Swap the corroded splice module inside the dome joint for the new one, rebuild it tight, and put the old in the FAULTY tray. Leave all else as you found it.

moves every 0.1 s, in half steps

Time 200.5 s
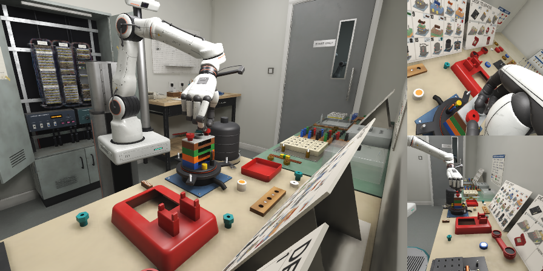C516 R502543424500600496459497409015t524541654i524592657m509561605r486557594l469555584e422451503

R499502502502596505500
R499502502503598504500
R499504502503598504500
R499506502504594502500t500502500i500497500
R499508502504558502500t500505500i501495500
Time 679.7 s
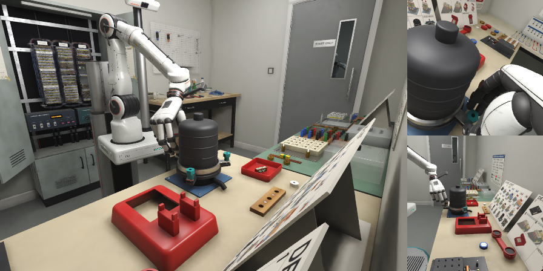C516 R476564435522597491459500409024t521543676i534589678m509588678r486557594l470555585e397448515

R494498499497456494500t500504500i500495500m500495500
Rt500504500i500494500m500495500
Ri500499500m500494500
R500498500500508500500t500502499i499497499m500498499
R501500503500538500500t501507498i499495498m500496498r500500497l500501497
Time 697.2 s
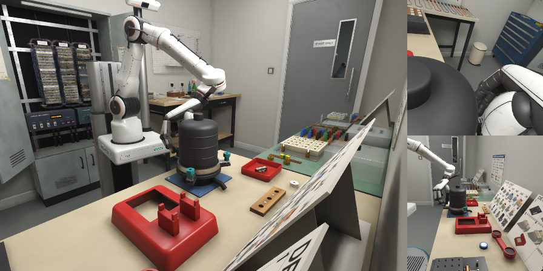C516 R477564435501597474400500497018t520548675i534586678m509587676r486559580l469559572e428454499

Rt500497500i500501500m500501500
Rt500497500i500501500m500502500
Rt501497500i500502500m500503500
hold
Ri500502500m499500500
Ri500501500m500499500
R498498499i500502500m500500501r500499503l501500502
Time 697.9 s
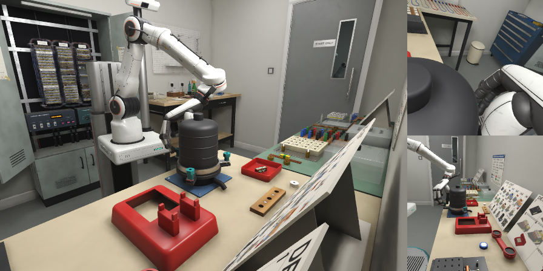C516 R477564435501597474400500497025t520543676i534589678m509589676r486558581l468558573e429454499

R498498499500498500500t501499501i500502500m501501501r500499506l501498505
R494498499500462500500t501498501i500502500m500502501r500499505l501499504
R491500500501418498500r500500508l501498507
R488498501501394498500i500501500r500500506l501499506
R489496499499390497500t500502500i500498500m500499500r500500507l501499506
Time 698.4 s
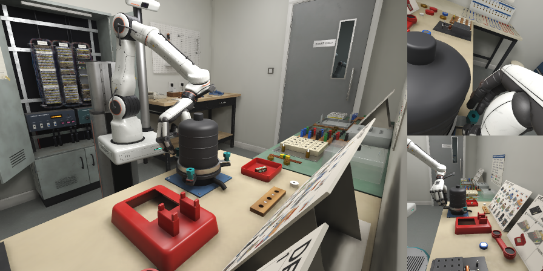C516 R477564435513597478413500450029t521541677i534592678m509591677r486557590l470556581e415450506

R492498498499396497500t500505500i500495500m500496500
R492498498500404500500
R494498499500424500500t500504500i500495500m500496500
R496496500498460499500t500499500i500495500m500496500
Ri500499500m500496501
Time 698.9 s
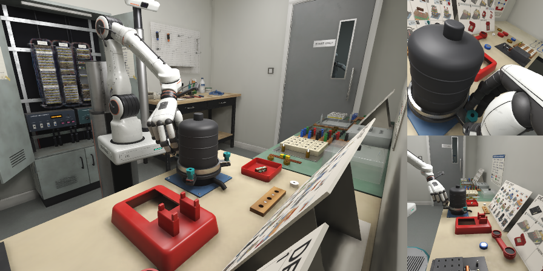C516 R476564435524597493471500404020t521544677i534587679m509586678r486557594l470556584e391449519

Rm500496500
R501498503500516500500t500506499i499496499m500499499r500500499
R503500504500550500500t501512497i499493498m500497497r500500496l500500497
R504500505500578500500t502517495i498490497m500494496l501500496
R505500503499596502500t502515496r500500496
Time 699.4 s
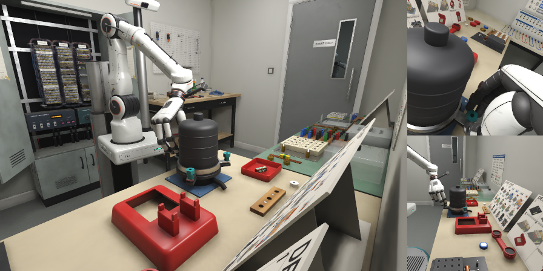C516 R476564436520597483435500424017t520546676i534585678m509585677r486557590l470556581e399448514

R508500502499606502500r500500496l501501496
R508500502500612500500t503515496r500500496
R507500499500608500500t503513497i499493498m500495499
R505500498502572501500t501505499i500497499m500498499r500500501l500499501
R501500498502528501500t500499500i500501500m500500499r500500503l500499502
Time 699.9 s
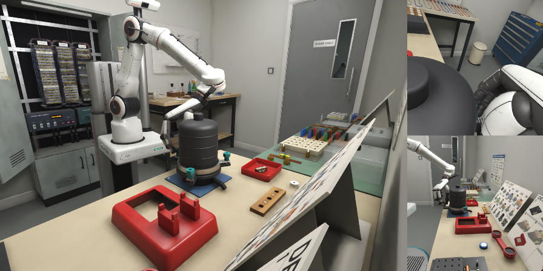C516 R477564436501597474400500497018t520546676i534586679m509586678r487557587l470556579e428454499

R499500497500506500500t500498500m500501499
R498498499500500500500t500498500i499502500m500501500r500500501
R496498500501464498500t500498500i500502500m500502500
R492498498501418498500t501496500i500504500m500504500
R489498499501392498500t500497500
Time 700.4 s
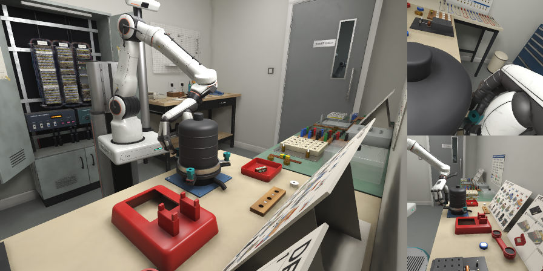C516 R477564435508597476405500469025t519543676i534589678m509589677r487557589l470556580e421451503

R489498499500388500500t502503500i500497500m500500501r499500505l500500505
R491498500500398500500t502506500i500493500m500497501
R491498500501406498500
R494496499499424497500t500499500i500493499m500495500
R496496500498460499500i500498499m500495500
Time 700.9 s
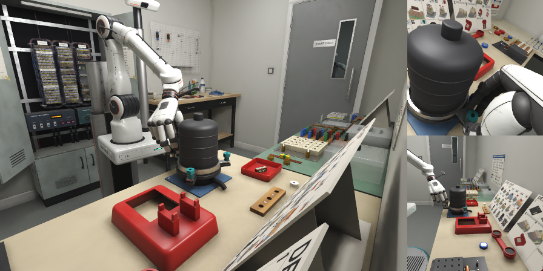C516 R476564435525597493470501405020t521544677i534585679m509586678r486557594l470556585e392449518

R497498501498490499500m500498500
Rt500506499i499494499m500498499r500500499l500500499
R501498503498516499500t501512497i498491497m499496497r500500496l501500496
R503498504500550500500t501517496i498489497m499494497
R504500505500578500500t502514496r500500496l501501496
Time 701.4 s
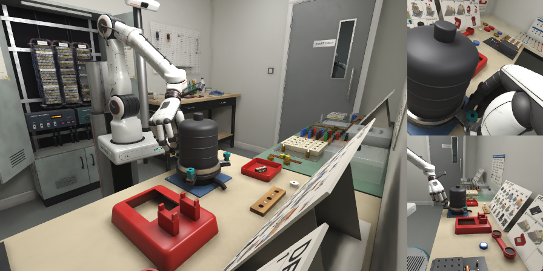C516 R476564435523596487449500414016t520547676i534584679m508584677r486557590l470556581e394449516

R504498505499596502500t502514496m500495498r500500496l501501496
R505498503499606502500r500501496
R506500501502608501500t503514496r500501496l501501497
R507498499502606501500t503512497i498492497m500496498l500500498
R504498500502572501500t501505499i499496499m500498499r500499500l500500499
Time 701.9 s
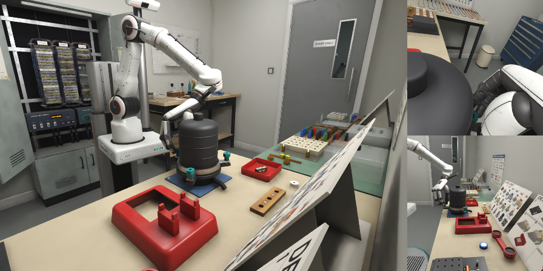C516 R477564435502596474400500492015t520547676i535584679m509585677r486557585l470557577e425453501

R501498498502528501500t500499500i500501500m500501500r500499502l500499502
R498498499501506498500t500498500
R497498501501498498500t500498500i500501500m500501500
R494498499500462500500t501498500i500502500m500502500
R492498498500418500500t501496500i500505499m500505500
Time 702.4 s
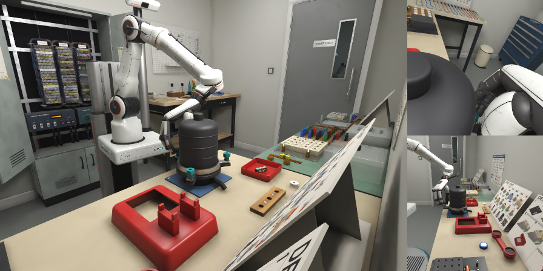C516 R477564435505597475402500478021t520544676i535587679m509587677r486556587l470556579e426453500

R489498499499394497500t501495500i499508499m500507500r500500503l500500502
R489498499501390498500t501502500i499495499m500502500r500501507l500499506
R491498500500396500500t501505501i499494500m500501501
R492496498498406499500i499494500m500501501
R494496499499424497500t501505500i500494500
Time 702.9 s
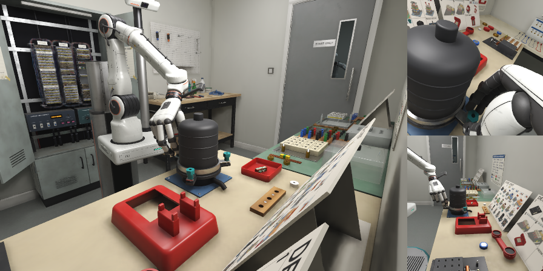C516 R476564435524597490462500408023t522545677i534586679m509592678r486557594l469555585e395448516

R496498500499462497500t500503499i500497499m500498499
Rt500508497i499494498m500495498r500500497l501500498
R500498500500502500500t500513496i498492497m500493498r500500496l501501496
R500498500500516500500t501515496i498491497m500494498r500500496
R499498502500550500500i498490497r500500496l501501496
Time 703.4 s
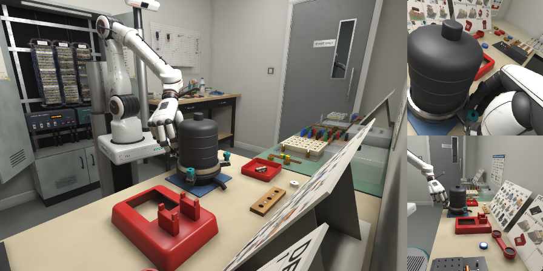C516 R476564435525596491463500407017t520548676i534585678m509588677r486557590l470556581e391449518

R501498503499578502500t502514496i498490497m500496499r500500496l501501496
R504498502499596502500r500500496
R504498502499606502500r499501496l500501497
R504498502502612501500t504514496r499501496l500501497
R504498500502608501500t504512497i498493498
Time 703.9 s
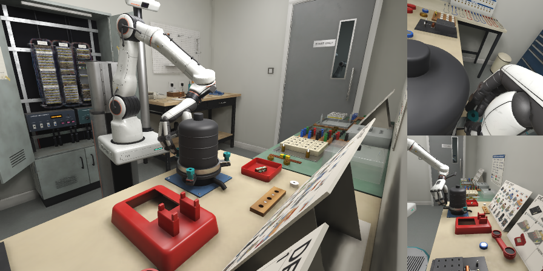C516 R477564435507596474403500475016t519548676i534584679m509587677r486558584l470558575e420451504

R503498499502574501500t501505499i499497499m500499500r501500500l501500500
R500498500t500499500i500501500m500501500r501499503l501499502
R497498501501506498500m500501500
R496498500501498498500t500498500i500501500m500502500
R494498499500462500500t500498500i500502500m500502500
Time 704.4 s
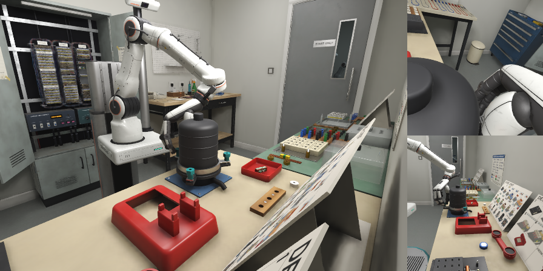C516 R477564435502597474400500494021t519545677i534586679m509589677r487557586l470557577e429454499

R491498500500418500500t500495500i500505500m500505500
R488498501501394498500t501495500i500507499m500505500r499500503l500499502
R489498499501388498500t502503500i499495499m500500501r499500508l500498508
R491498500500396500500t502506500i499493500m500497501
R492496498500404500500i500495500
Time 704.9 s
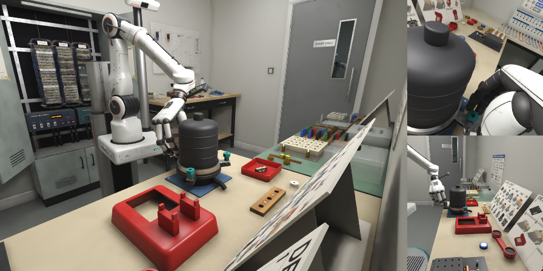C516 R476564435521597487447500415022t521545677i534586679m509591678r486557594l470555584e401448512

R494496499499422497500t501500500i500498500m500495500
R496498500499458497500i500499500m500495500
R497498501498488499500m500495500
R500498500i500498499m500495500
Rt500504499i499495498m500499499l500500499
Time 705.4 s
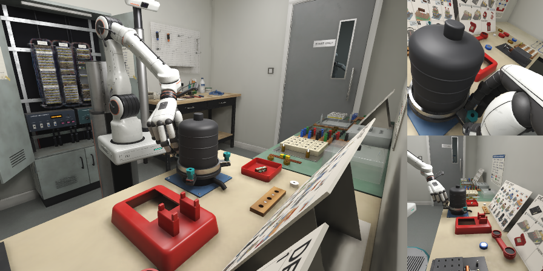C516 R476564435525597493472500404021t522544677i534587679m509586679r486557594l470555585e390449519

Rt500509498i499492498m500497498r500501497l500501497
Rt501515496i498490497m500494497r500500496l501501496
R499498502500512500500t501515496i498490497m500493497r500500496l501501496
R501498503500546500500i498489497m500493497r500500496l501501496
R503498504500574500500t502513496i498490497r500500496l501501496
R505498503499592502500t502515496r500501496
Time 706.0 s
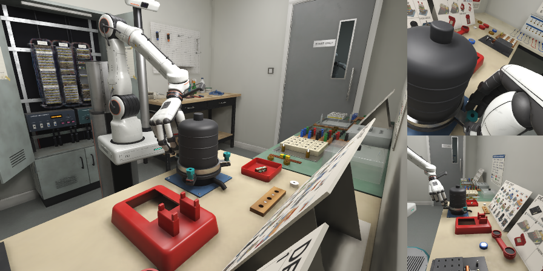C516 R476564435522596485444500417017t521546676i534585679m509585678r486557588l470557579e398448514

R505498503499604502500r500501496l500501497
R508498502502608501500r500501496l500501497
R509500500502610501500t503514496i499492497m499495498
R505498498502578501500t501506499i499496499m500497499r499500500l501500500
R501498498502532501500t500499500i499500500m500499500r500500502l500499502
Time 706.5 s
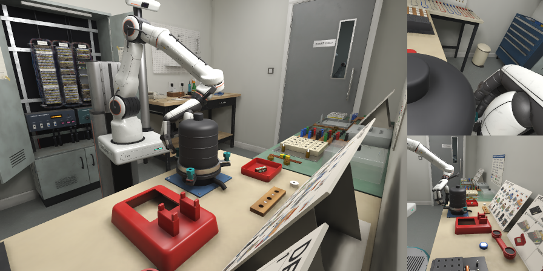C516 R477564435501597474400500495017t520546676i534585679m509585678r486558583l470558575e428454499

R498498499t500498500i500501500m501500500
Rt500498500i500501500m500501500
Rt500498500i500502500m500502500r500500501
Rt500496500i500503499m500504499l501500500
Rt501496500i500506499m500506499r500500503l500500502
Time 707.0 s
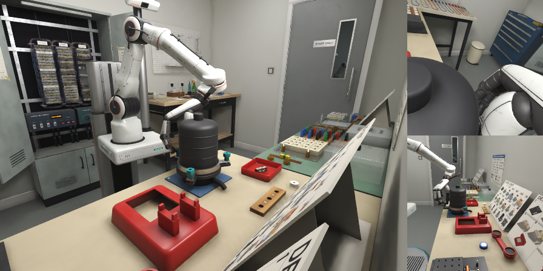C516 R477564435500597474400500497026t520542677i534589678m509589678r486558586l470557577e429454498

Rt501498500r500498504l501498504
Ri500503500m500502500r500498504
Rr499500503l501498504
Ri500499500r499500503
Rl500500502
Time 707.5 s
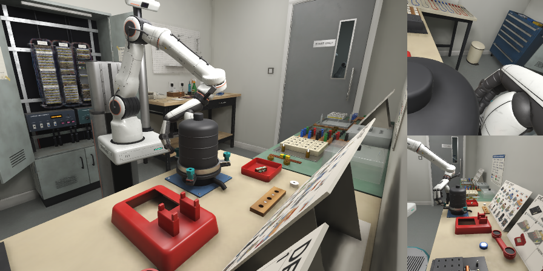C516 R477564435500597474400500497031t521540677i534593678m509592677r486556591l470555582e429454498

R496498500500468500500r500501502l500501502
R492498498501422498500r500501502
R488498501499396497500
R488498501499390497500t501501500i500499500
R491498500500394500500t501505500i500495500m500496501
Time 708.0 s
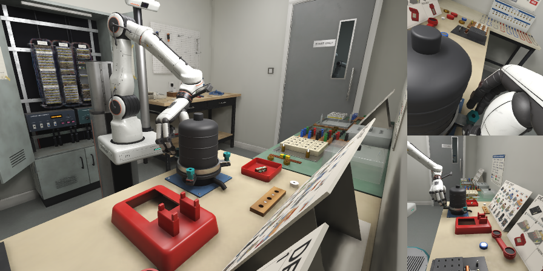C516 R477565435517597481424501435030t521541677i534592678m509592677r486557594l470555584e408449509

R492496498500404500500
R495496497498422499500t500505500i500495500m500495500
R496498500498456499500t500504500i500495500m500494500
Rt499500500i500495500m500494500
Rt500501500i499498500m500499500
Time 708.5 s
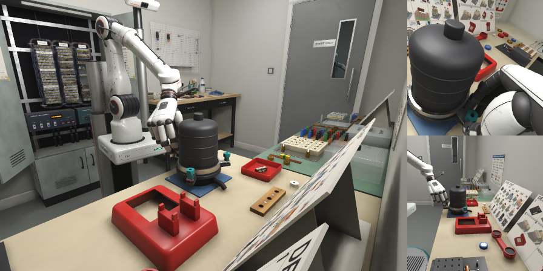C516 R476564435524597492471500404019t522545677i534586679m509586679r486557594l470555584e390449519

R500500500500512500500t500507498i499496498m500498498r500500499l500500499
R503500504500546500500t501513496i498494497m499495497r500500496l501500496
R504500505500576500500t501516495i499492497m499493497l501501496
R505498503500594500500r500500496l501501496
R505498503500604500500t502514496r500500496l501501496
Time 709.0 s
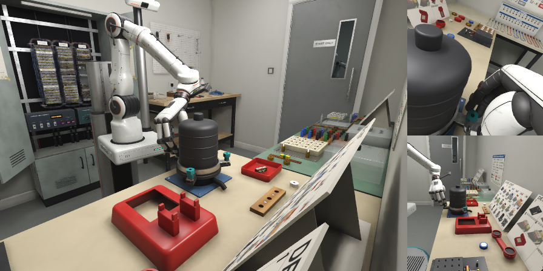C516 R477564436517596480422501437016t520547676i534585678m508585677r486557589l470556580e405448511

R506498501499610502500r500500496
R507498499501608503500t503513497m500495498l500500498
R504498500502576501500t501506499i499497499m500498499r500501500l501500500
R501498498503534499500t500499500i500501500m500501500r500500502l500500502
Rt500498500
